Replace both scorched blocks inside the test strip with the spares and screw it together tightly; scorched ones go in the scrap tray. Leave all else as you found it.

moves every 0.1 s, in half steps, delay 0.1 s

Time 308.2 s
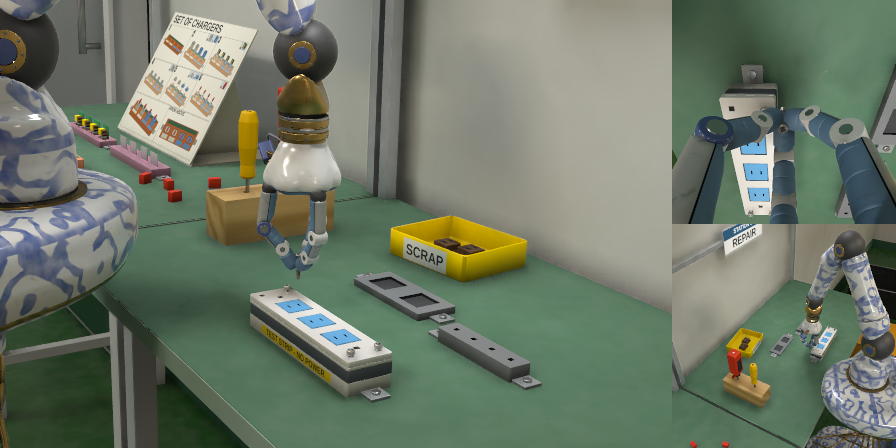C516 R492597543500600500600500503000t500491645i507504645m495503645e453463545

R495500497
R475500483
R459500471
R453502469
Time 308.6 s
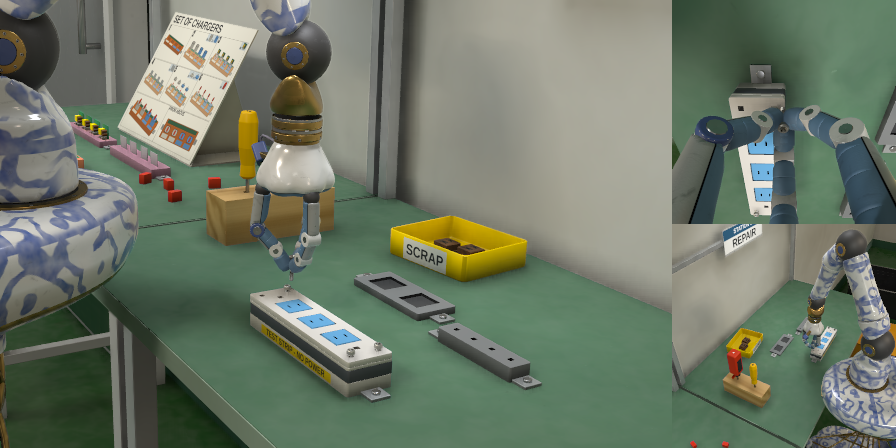C516 R489597541500600500600500503000t500491645i507503645m495503645e452463544

R460504473
R473506479m507494496
R488506486
R497504493
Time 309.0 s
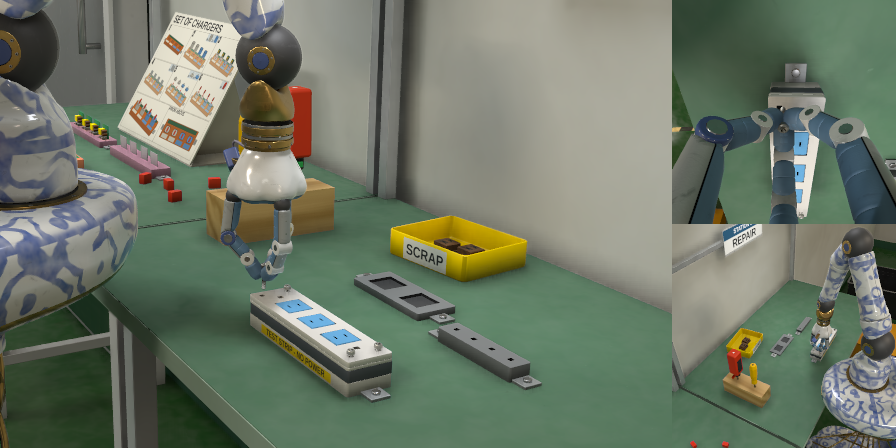C516 R482598535500600500600500503000t500491645i507503645m495503645e449461540

hold
hold
R501502498
R501506498
R501506498
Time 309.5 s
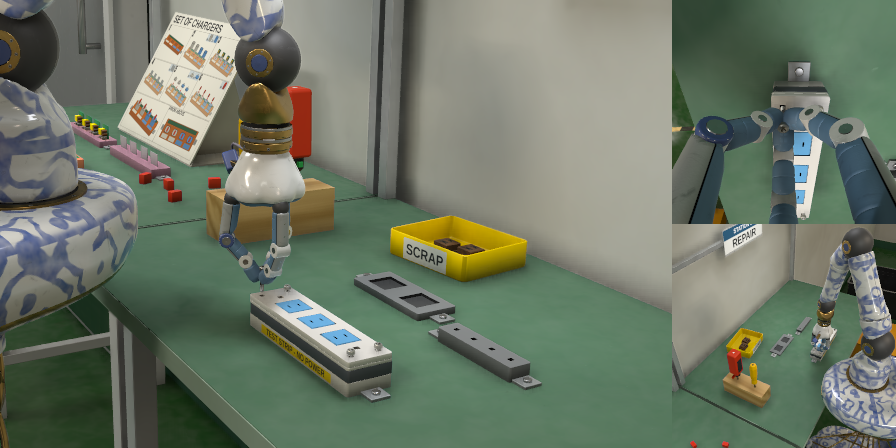C516 R481599535500600500600500503000t500491645i507503645m495503645e450461539

R501504498
hold
R501502498
R500504500
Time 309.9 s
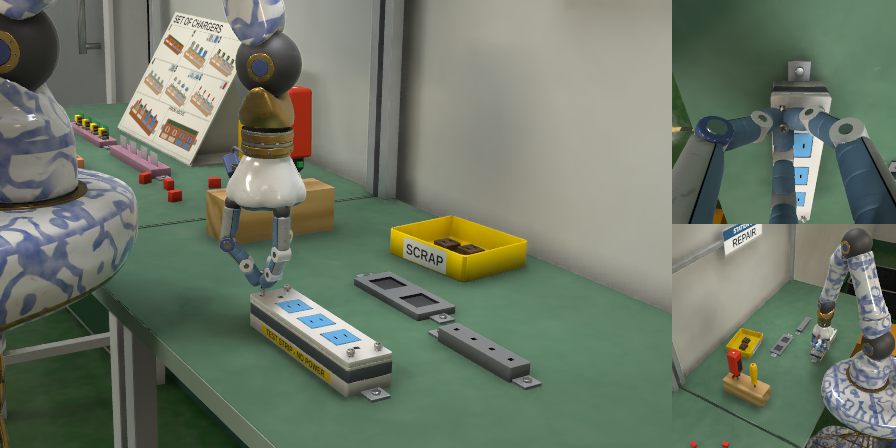C516 R482600534500600500600500503000t500491645i507503645m495503645e451462539

R500504500
R499502502
hold
R500500500
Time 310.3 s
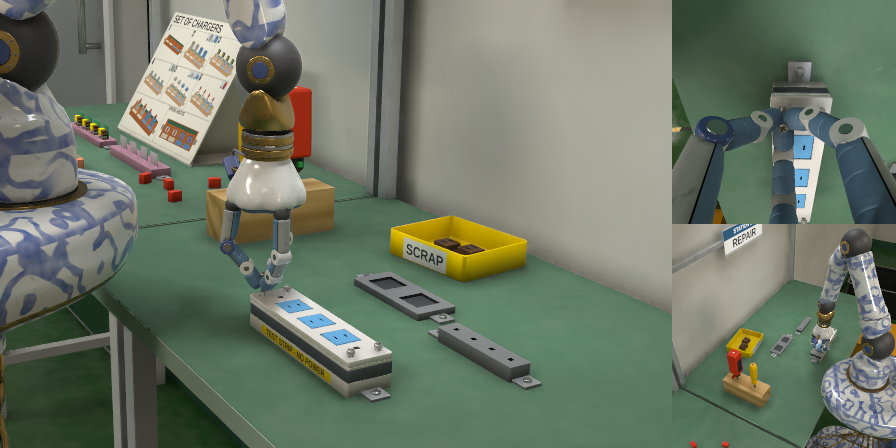C516 R482601534500600500600500503000t500491645i507503645m495503645e452462539

hold
R500502500
R497508501
R496514500
R497512498
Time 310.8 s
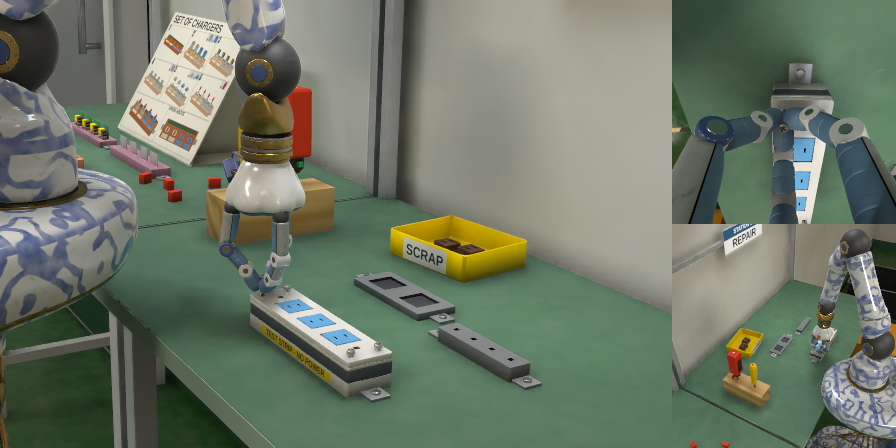C516 R481602534500600500600500503000t500491645i507503645m495503645e453463539

hold
R500500500t501509495i492492494m506496496
Rm507496496
Rt500507496i493494495m505497497
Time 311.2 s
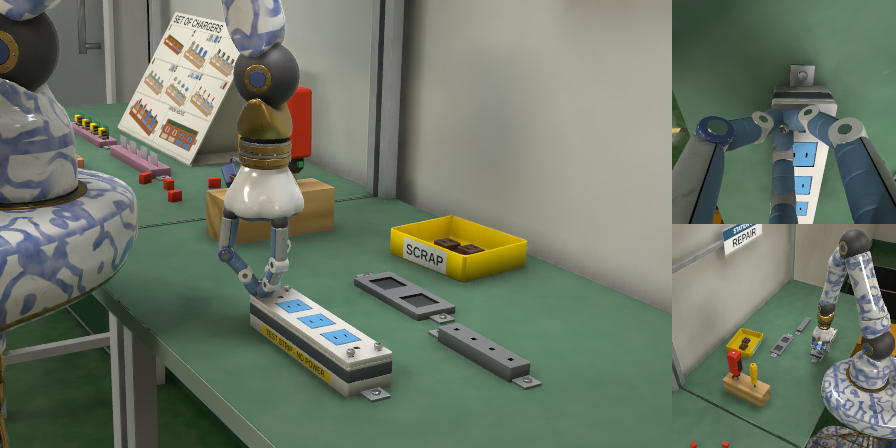C516 R481603534500600500600500503000t500492645i507503645m495502645e454464538

Rt500503499i497498499m502499499
Rt500500499i499500500m500499500
Rt500499500i500500499m499500500
Rt500499499i501500499m499500499
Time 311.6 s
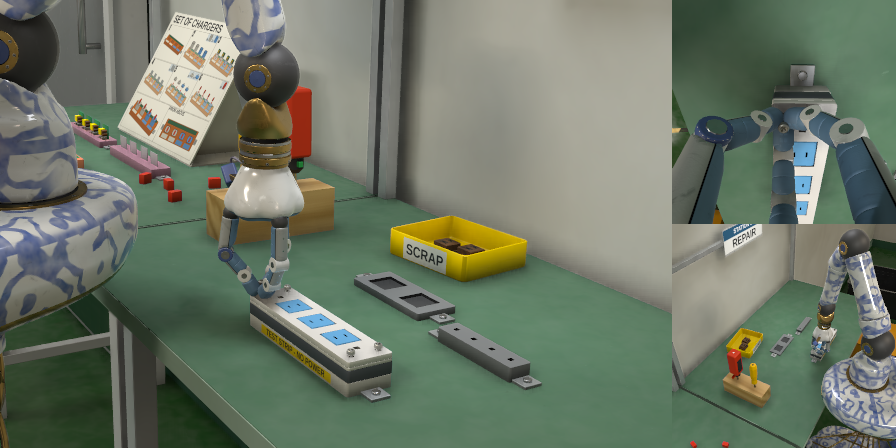C516 R481603534500600500600500503001t500490645i507504646m494503646e454464538

Rt500499499i502500499m498501499
Rt500495500i506503500m493504500
Rt500492501i507504501m492505501
Rm493505501
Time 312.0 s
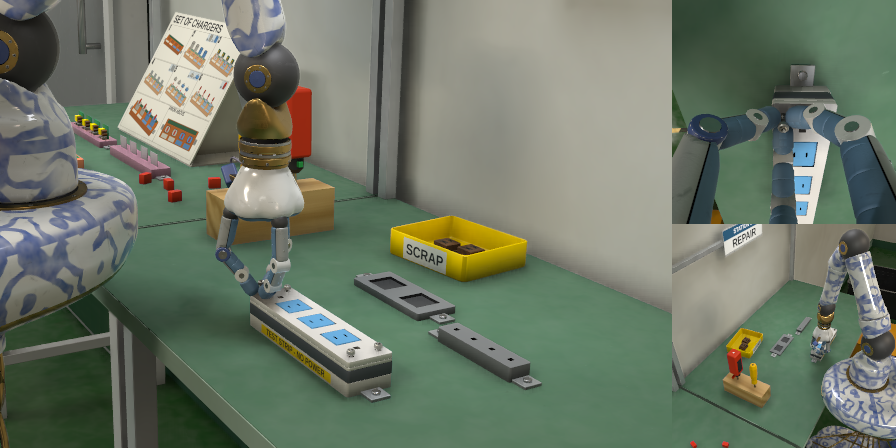C516 R481603534500600500600500503009t500487645i511506645m490505645e454464538

Rt500497501m496503501
Ri502502501
hold
Ri502502501m498501501
Rm498502501
hold
R500498500t500497500i505503501m495503501
R500486500t500491500i511506501m489507501
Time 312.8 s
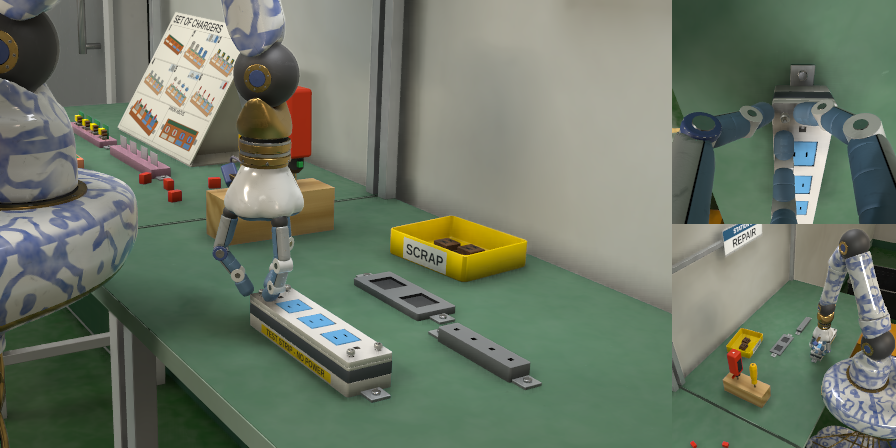C516 R481603534500600500600500503020t500482646i516509646m485509646e454463538

R500472500t500486500i514508500m486508500
R499456502t500483501i514508500m486508500
R500442500t500485500i512507499m488507499
R500426500m492504500
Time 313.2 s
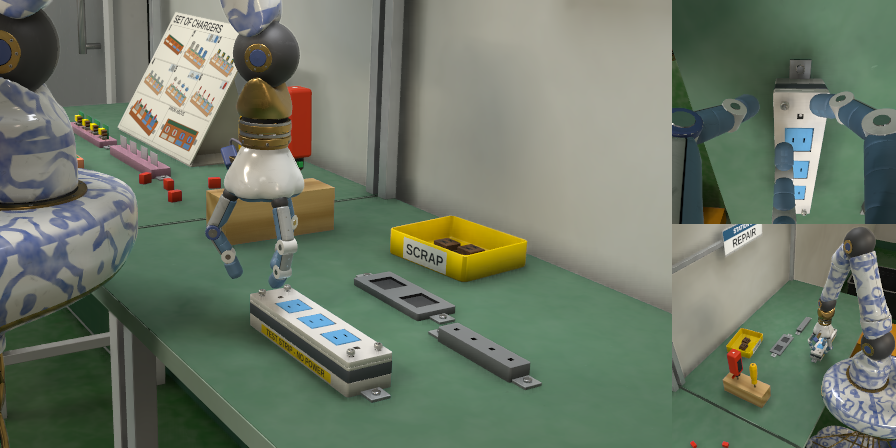C516 R481596534500600500600500503053t500466647i530517647m470517647e448460539

R500412500500500500500i504502500
R500400500
R500392500
R503390502500498500500
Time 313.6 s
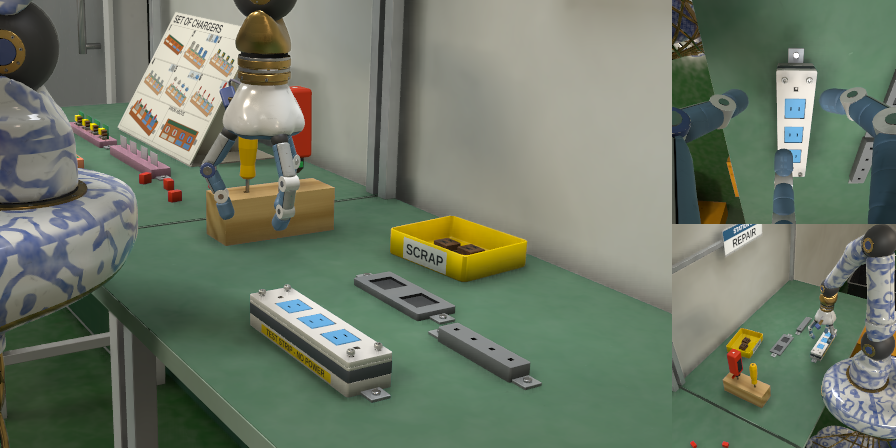C516 R481576534501600500600499503066t500459646i536520647m465520647e430453538

R502390508499494502500
R502402524499486502500
R503418544499476502500
R504448559501468503500
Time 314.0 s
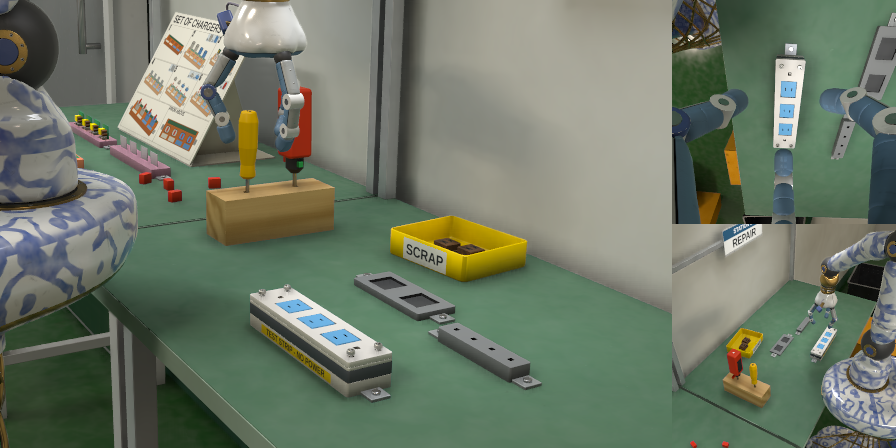C516 R481554538501600500599499510066t500459646i536520647m465520647e412450535

R505478564502464501500
R506494567502462501500
R506498567500460500500
R504500566500460500500
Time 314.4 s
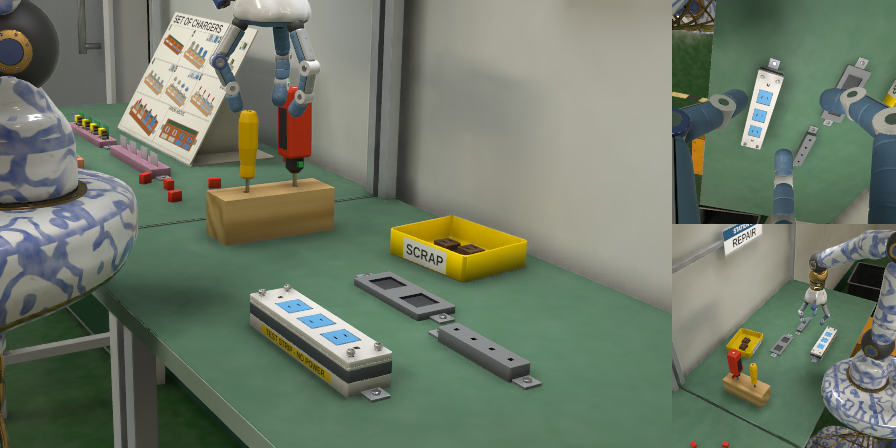C516 R482549551500600500593500536066t500459646i536520647m465520647e411450535

R502500567502462501500
R503500565502462501500
R503502565503462499500
R503500568501462498500
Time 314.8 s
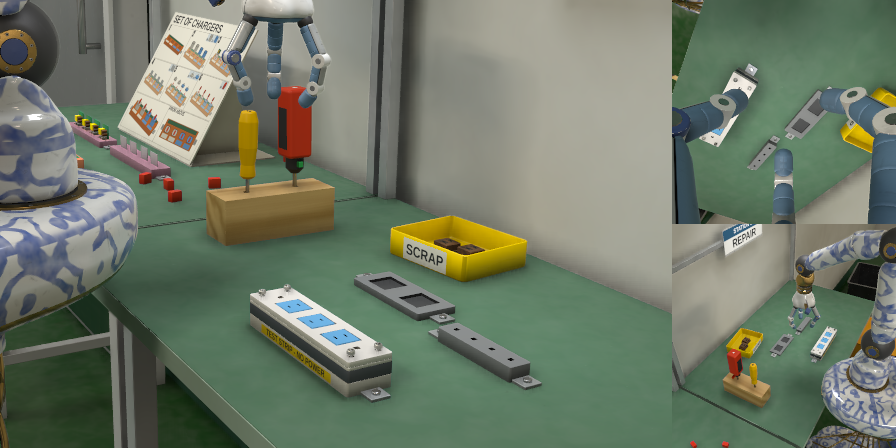C516 R483549565500600500579500561066t500459646i536520647m465520647e415450538

R504500566500462500500
R504500566502462501500
R504500566503462499500
R503498565503464499500
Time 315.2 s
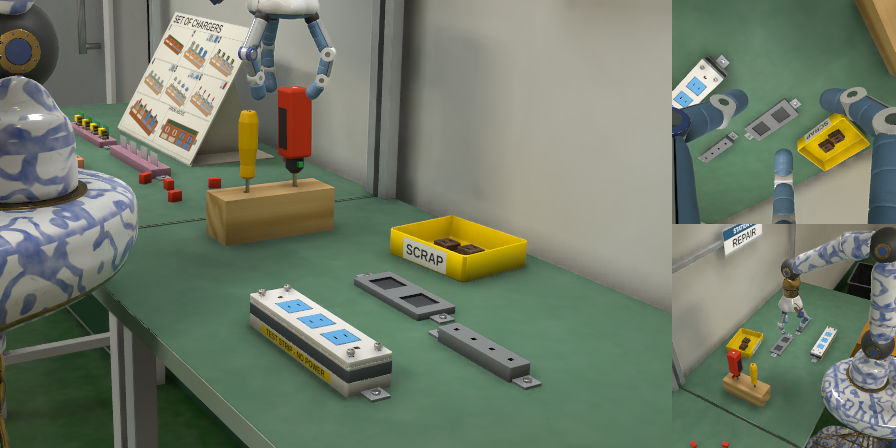C516 R484550580500600500559500581066t500459646i536520647m465520647e420451543

R503498565500464500500
R504500566500462500500
R503502568502462501500
R503500565503462499500
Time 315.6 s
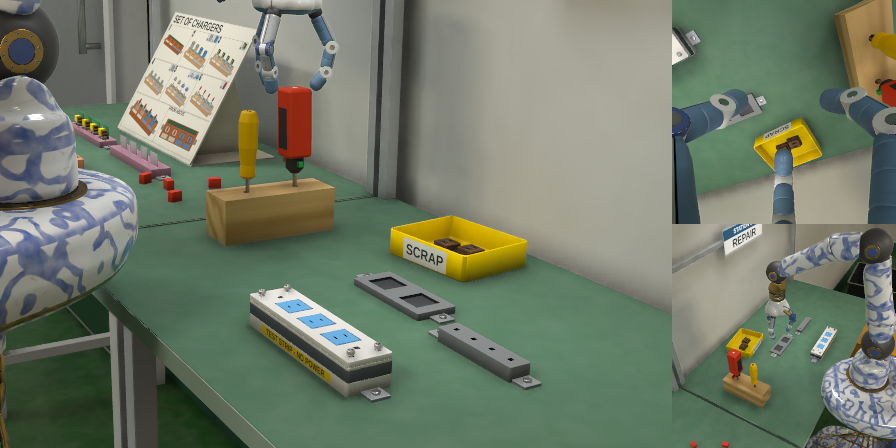C516 R484549594500600500535501594066t500459646i536520647m465520647e425453548

R503500565501462498500e530512520
R504500566501462498500
R504500566502462501500
R502500567502462501500
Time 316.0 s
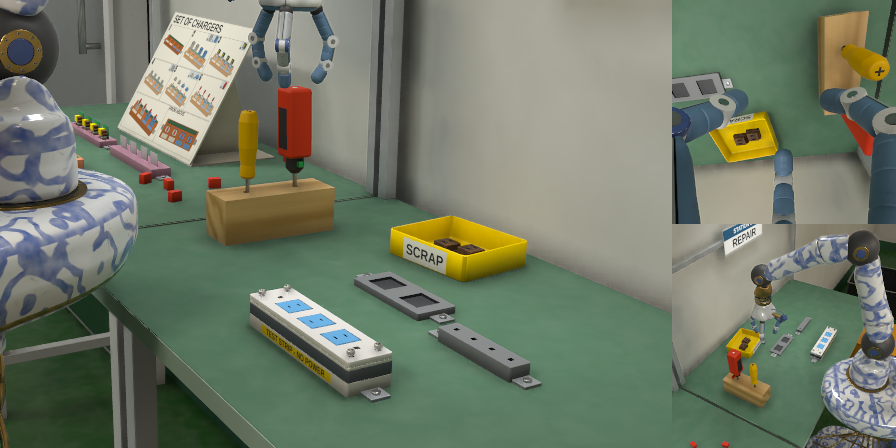C516 R485550608500600500507500600066t500459646i536520647m465520647e432455553

R503500565501462498500
R503500565501462498500
R504500566502462501500
R504500566502464501500
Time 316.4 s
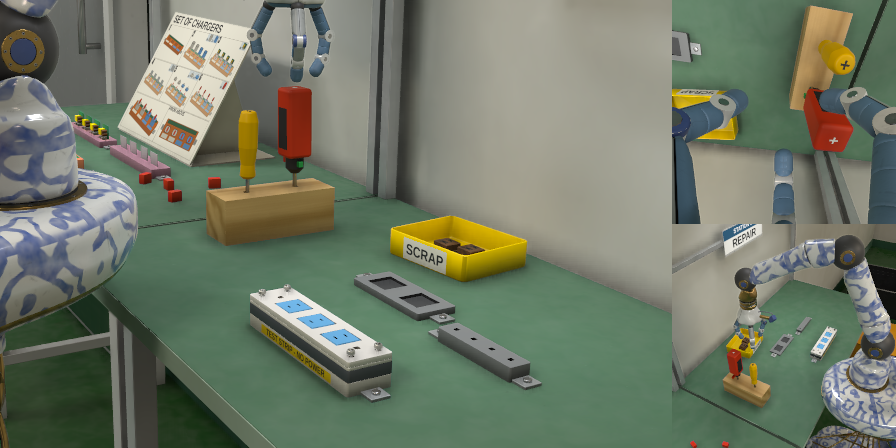C516 R486549622500600500479500598066t500459646i536520647m465520647e438459560

R503500565500464500500
R501500559501466498500
R502502550503472499500
R503512534502480501500
